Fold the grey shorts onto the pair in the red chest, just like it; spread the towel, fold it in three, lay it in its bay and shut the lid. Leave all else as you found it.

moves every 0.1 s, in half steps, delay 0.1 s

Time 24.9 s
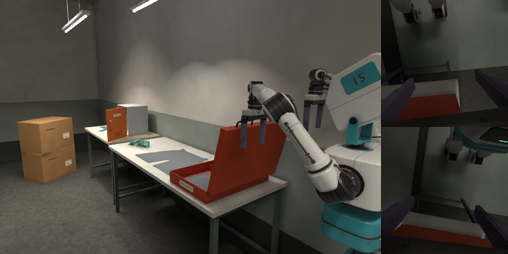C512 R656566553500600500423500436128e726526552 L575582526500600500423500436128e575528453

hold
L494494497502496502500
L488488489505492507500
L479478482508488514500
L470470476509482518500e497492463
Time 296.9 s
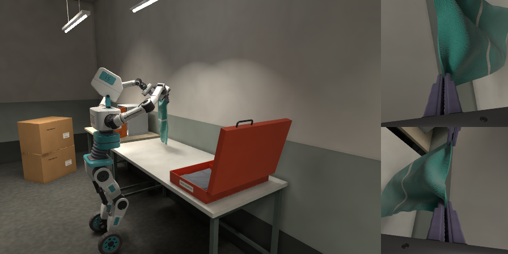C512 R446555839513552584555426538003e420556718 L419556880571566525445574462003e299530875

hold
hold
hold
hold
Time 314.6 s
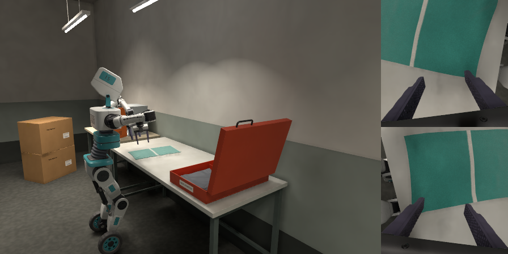C512 R391651792507596525597488520085e425574711 L366651839518598504443514419084e311559893

R475536483486528508500 L478536479494470511500e531508490
R477536481484526507500e506502544 L479536482494470511500
R479538482486526508500e502506541 L481538484494470509500
R479542482486524508500 L478542486496474509500
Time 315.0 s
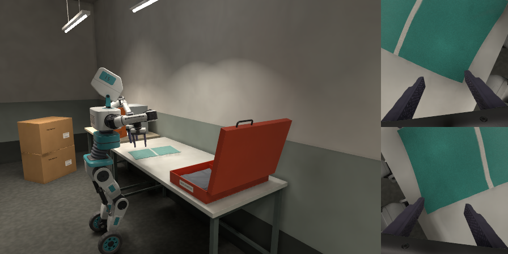C512 R386659788505599513600495500085e426575720 L361659835509600503463506407084e318561891

R481548482486520508500 L479546484496478509500
R483554482489520506500 L483552484497480507500
R483556482489520506500 L482556486497482507500
R486546487491516506500 L486546489497486506500
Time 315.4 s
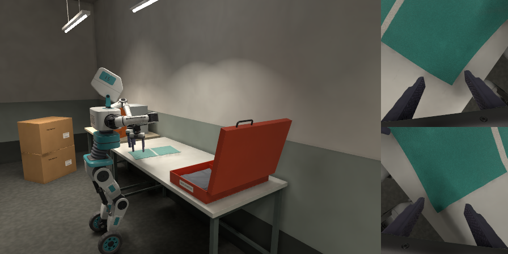C512 R382671784502600503599499484085e427582727 L356671832502600501478501402084e324568890

R491532492493512503500 L491534492497490504500
R494516497498506502500 L494518497498494502500
R498506498
hold
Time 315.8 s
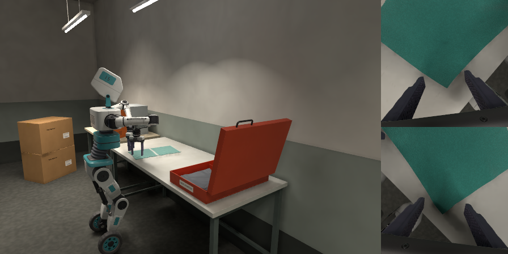C512 R381676783500600500598500478085e427586728 L355676831500600499483499401084e326572890

hold
R498510502 L500510500
R498520502 L500522500
R500528500 L502528500e514512492
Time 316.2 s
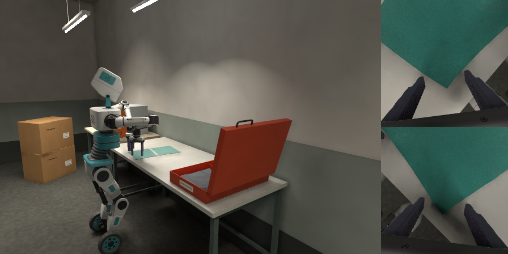C512 R380678783500600500598500478085e427587729 L355678831500600499483500401084e327574890

R500530500 L502528500502498500500
R500526500 L500526500
R500520500e498504508 L500520500500500500500
R500512500e499500506 L500512500
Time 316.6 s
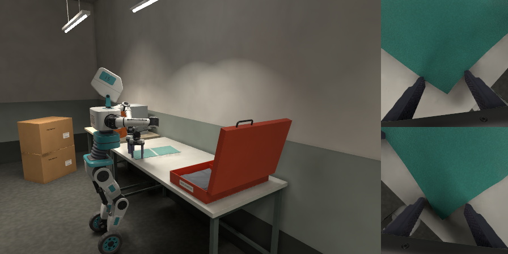C512 R380683783500600500598500478085e427590730 L355683831500600500484500401084e329576889

R500506500
R500506500500498500500 L500508500
hold
hold
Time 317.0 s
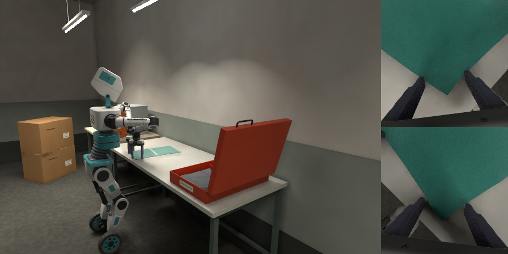C512 R380684783501600500598499479085e427590731 L355683831500600500484500401084e329576889

R500506500500500502490 L498508500500500500490
R500506500499500504490 L498508500500500500490
R500504500499500504490 L500508500500500502490
hold
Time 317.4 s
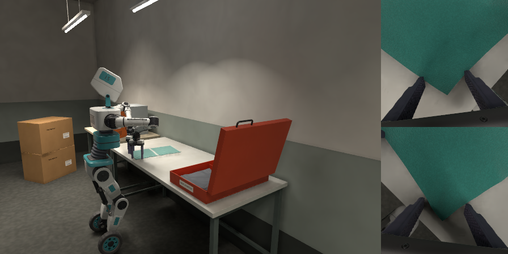C512 R380684783501600500598499479085e427590731 L355683831501600500484500401074e329576889

L498508502502500502490
R498506500500500502490
L498508502500500502497
R496506499499500504497
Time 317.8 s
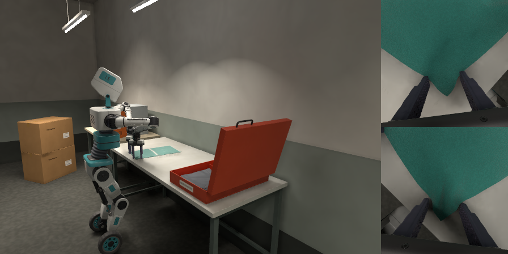C512 R381684783502600500598498479065e427590731 L355683830500600500484500401062e329576889

hold
hold
R498506500499500504490 L498508502502500500490
R498506500499500504490 L498508502500500500490
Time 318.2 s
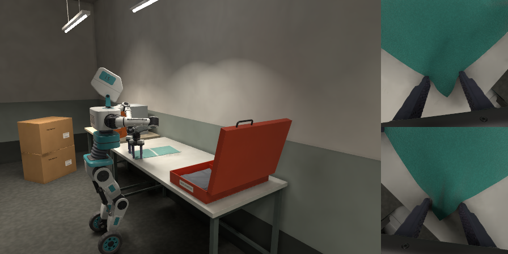C512 R381684783501600500598499479053e427590731 L355683830501600500484500401052e329576889

R496506499500500502490 L498508502500500502490
hold
R496506499499500504497
hold
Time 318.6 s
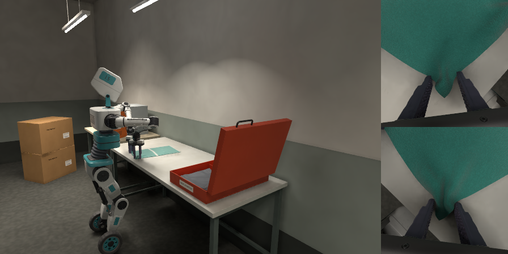C512 R381684783501600500598499479041e427590731 L355683830501600500484500401052e329576889

hold
hold
R498506498500500502490 L498508502500500502490
R498506498500500502490 L498508502500500502490
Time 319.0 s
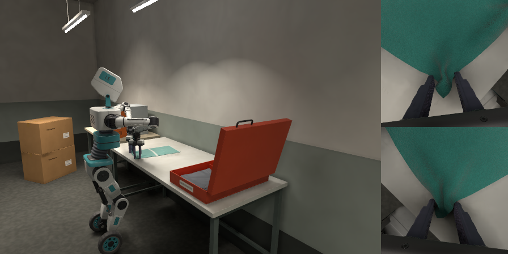C512 R381684783501600501598499479031e427590731 L355683830501600500484500401033e329576889

R498506500499500504490 L498508502502500502490
L498508502502500502490
L498508502500500500497
hold
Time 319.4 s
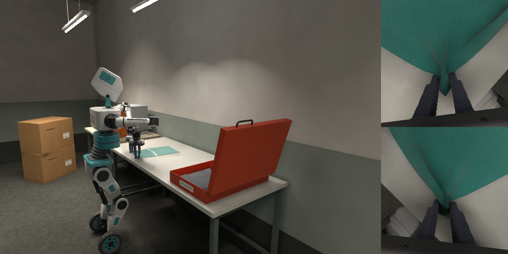C512 R381684783501600501598500479021e427590730 L356683830501600500483500401021e329576889

R496506497498500502490 L498508502500500502490
R496506497498500502490 L498508502502500502490
R498506498500500502494 L498508502502498502494
R498506498500500502494 L498508502500500502494
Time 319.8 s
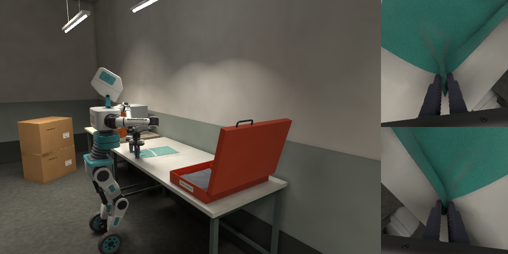C512 R381684783501600501598500479013e427590730 L356683830501600500484500401008e329576889

R498506498498500502494 L497508504500500502500
hold
hold
R501506496
hold
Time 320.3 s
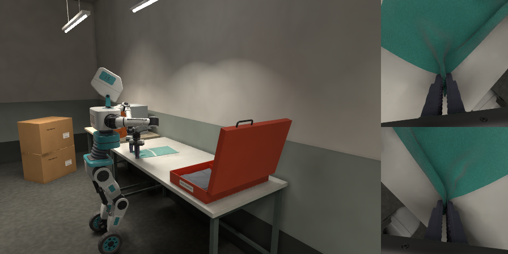C512 R380684783500600501598500479008e427590730 L356683830501600499484499401008e329577889

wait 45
R502500498 L500502502
R504492503 L502494500
R505482505 L504482501502500502500
R505472507 L506472499
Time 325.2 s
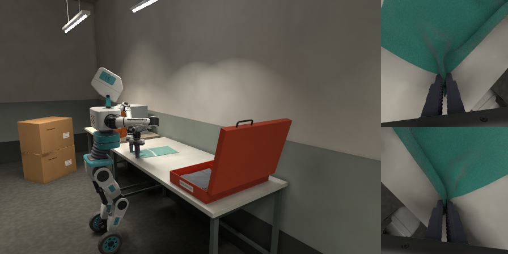C512 R381681784500600500598500479008e427589730 L356681830500600500484500401006e329575889

R503466507 L506466499502500500500
R503462507498500500500 L506464499
R503458505 L504460499
R504456503 L504454501
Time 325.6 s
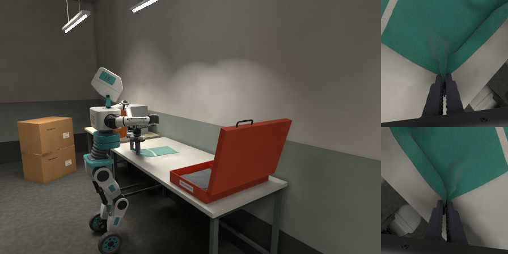C512 R382673786500600499598500479008e427584730 L357673830500600501484501401006e327570889

R502450500 L502450500
R502446500e496464491 L502446502e482466497
R502442500e494462491 L502442502e480462496
R502440502e494464491 L502440500500500502500
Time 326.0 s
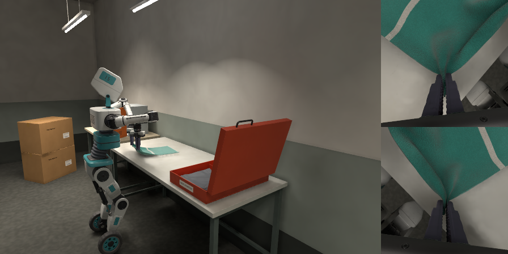C512 R382661786500600500598500479008e426576728 L358661831500600501484501401006e323563889

R502442502 L502442500
R502444500 L504444503
R504444501 L504444503
R504446503 L502444500
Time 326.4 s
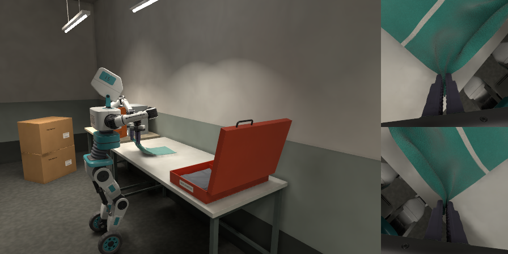C512 R383648786500600500598500479008e425570725 L358648831499600500484500401006e318557889

R504446503 L502444500
R504444501 L504446503
R502444500 L504446503
R502448502 L504448503
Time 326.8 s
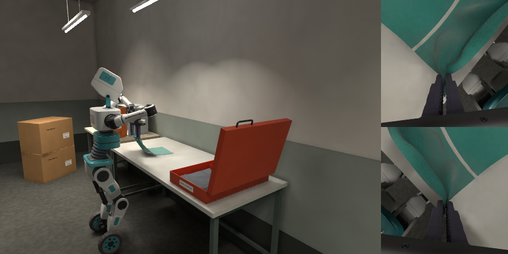C512 R383635786500600500598500479008e423564723 L359635831499600500484500401006e314553889

R504458503 L502458502e489478492
R502470500 L502470500e491482492
R502484500 L502484500
hold
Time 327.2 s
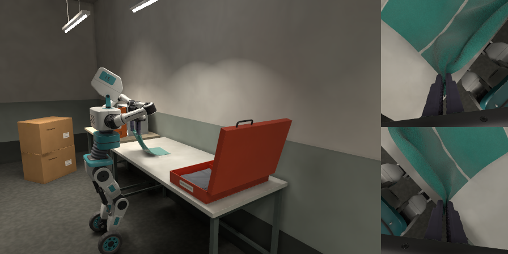C512 R384628787500600499598500479008e422561722 L359628831499600501484500401006e312549888

hold
hold
hold
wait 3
R500510500500500502500 L500510500
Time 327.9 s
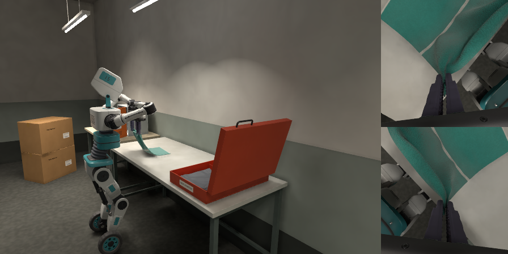C512 R384628787500600499598500479008e422561723 L360628831499600500484500401006e312550888

R500520502e502504502 L500520500500500502500
R502530502499500504500 L504530499497500504500
R504536503499500506500 L506536499497500504500
R503540505499500506500 L506540501497500504500
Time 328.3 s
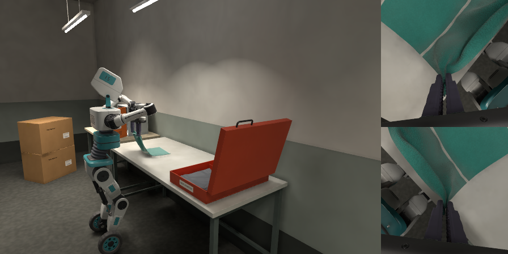C512 R384634787497600498598503479008e423564723 L360634831497600499484499401006e315552888

R503538505499500504500 L506538501497500504500
R506538503497500504500 L506538503497500504500
R507538505497500504500 L507538503497500504500
R509538506497500506500 L509536506497500504500
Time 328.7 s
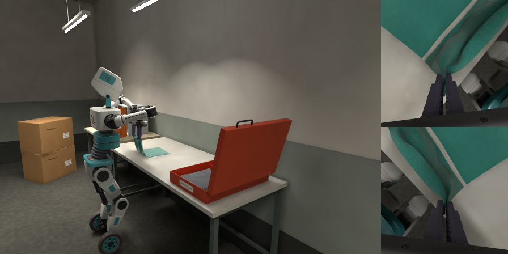C512 R385643788494600496598505478008e425570725 L362643832494600497484496401006e318557889

R509536506 L509536506497500504500
R509528504499500504500 L507530503497500504500
R507520503 L507520503
L504510503
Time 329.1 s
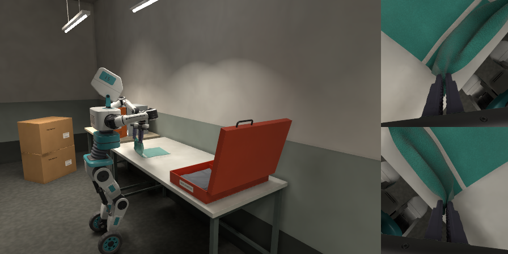C512 R387649789491599495597508479008e426574725 L363650833491599495484494401006e321562890

R500504500
R500500500
hold
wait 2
R502510502497500504500 L502510502497500504500
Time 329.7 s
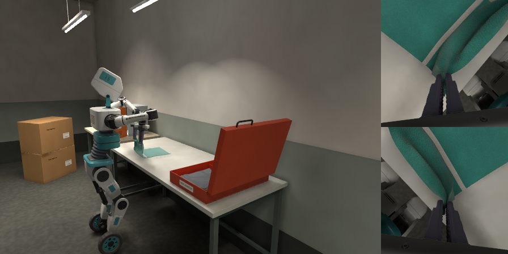C512 R388650789491599495597508479008e426574725 L364650833491599495484494401006e321562890

R503520505497500507500 L503520505495500507500
R507530507493500513500 L507530507493500513500
R508534510493500515500 L509534508493500515500
R508536510493500515500e504524513 L511538508491500515500
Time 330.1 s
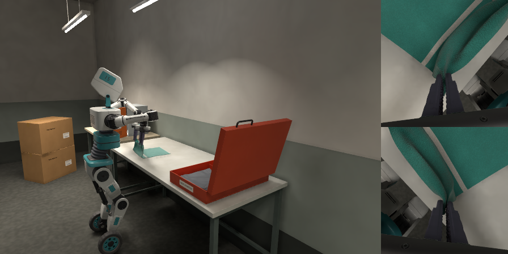C512 R389655790484598491597514478008e427579728 L365655834484598491485489402006e324568890

R510536510493502515500e501520516 L510538510491500515500
R512536511493500515500e500526518 L510536512491500515500e522530494
R512534511493500515500 L514534513493500513500
R514534513493500513500 L516532511493500513500
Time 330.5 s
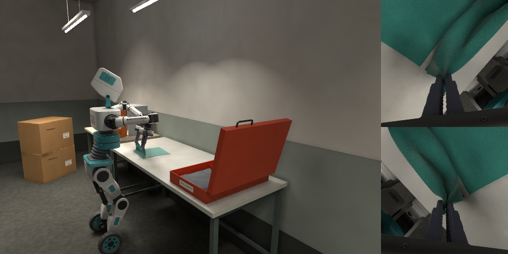C512 R391663793472595485594524477008e427585732 L367663837473595485487481403006e329575889

R516534513493500513500 L516532511493500513500
R518532514493500513500 L518532514491500513500
R518530512493500513500 L518530514491500513500
R514524511494500511500 L514524511494500509500
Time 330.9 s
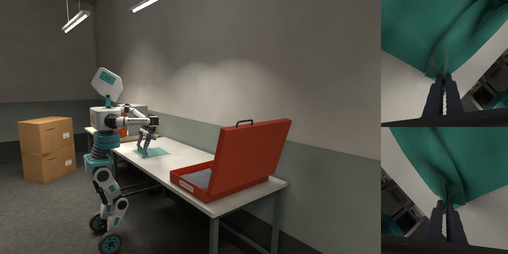C512 R395670796463591480591532475008e427591738 L371670840463590479489473404006e335583886

R511516508497500507500 L511518506497500506500
R504508503 L506508503
hold
L500500500
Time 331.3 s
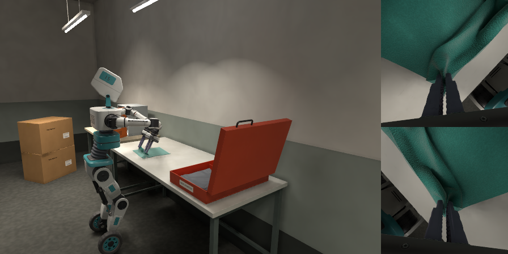C512 R396673797458588477590536474008e426594740 L373673841459588477490471405006e336586884

hold
hold
L500500500500500502500
R500492500 L498492500500500500500
R496478499500500498500 L496480497502500498500
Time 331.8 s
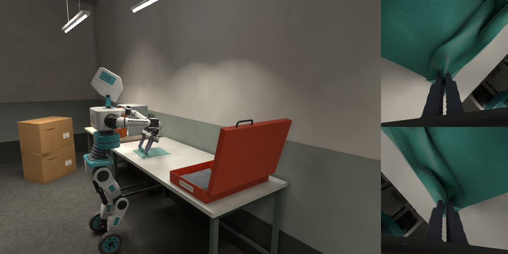C512 R396673797459588478590536474008e426593740 L373673841459588477490471405006e336585884

R491464496503500496500 L493464497503500496500
R487454491503500494500 L485452493503500494500
R483452491503502493500 L482452490503500494500
R480456488503502494500 L480458488503500494500
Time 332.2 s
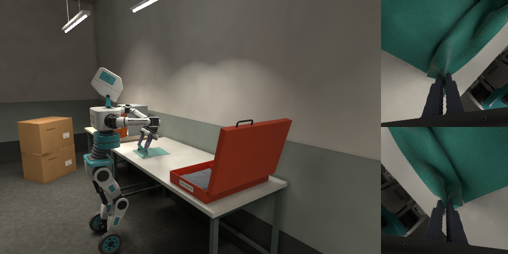C512 R394665796462590479591533475008e427587736 L370665840462590480489474404006e332578887

R478464488503500494500 L478464488503500494500
R476474487503500494500 L476472487503500494500
R472482484503500494500 L472480484503500494500
R469486482503500494500 L467488481503500494500
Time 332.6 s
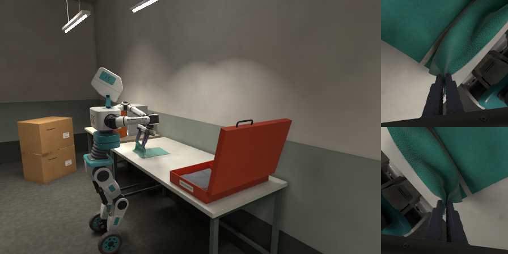C512 R389657793467593483593529475008e427583732 L365658837467593482488477403006e327573889

R465490479503500493500 L463492479503500494500e480478506
R461494478503500493500 L461492478503500494500
R461496478501500494500e499486494 L463494479503500494500
R465498481503500494500e496484499 L467498481503500494500
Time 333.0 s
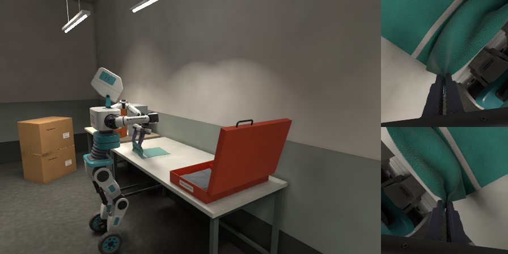C512 R381656788472595485594524476008e427580729 L357655832471595485487480403006e323568891

R470506484 L470506484503500494500
R472516484500500498500 L472516484
R476522485501500496500 L474524485500500498500
R478526488 L478528488500500498500
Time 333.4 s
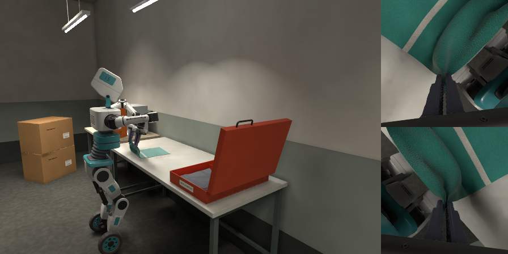C512 R374658784475596487595521476008e427580729 L350658828475596487486483402006e322568891

R483522491 L485522491
R493514497 L493512497
R506506503500500502500 L504506503499500504500
R518500510497500506500 L518502510497500507500
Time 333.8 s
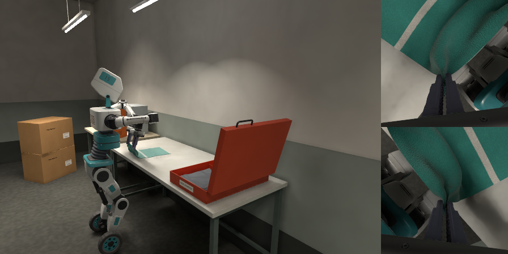C512 R372662783476596487595521476008e427582729 L348662827475596487486483402006e323570892

R530498516494500509500 L531498516494500509500
R539498522494500509500 L537496521494500509500
R540498524497498507500 L539498522497500507500
R539498522497500507500 L539500522497500507500e520508490
